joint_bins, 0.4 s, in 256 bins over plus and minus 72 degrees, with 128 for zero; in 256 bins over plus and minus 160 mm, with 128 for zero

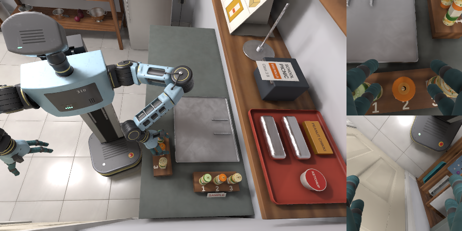R joints 143 70 -117 138 -61 94 132, 302 -219 273, 0 0 -100, -39 92 0, 112, tips 19 -66 131, 19 66 131, -19 66 131, -19 -66 131. L joints 117 56 -125 134 -111 104 53, 396 315 174, 23 60 -76, 94 -35 0, 65, tips 19 41 131, 19 -41 131, -19 -41 131, -19 41 131. Torso joints 736. Base. Camera 671 181 1027, -43 24 -87, 36 93 8

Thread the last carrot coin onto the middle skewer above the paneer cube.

128 128 128 128 128 128 128 255 128 128 128 128 128 128 128 128 128 128 128 128 139 96 138 123 161 136 151 150 128 128 128 128 128 128 128 128 128 128 128 128 128 128 128 128
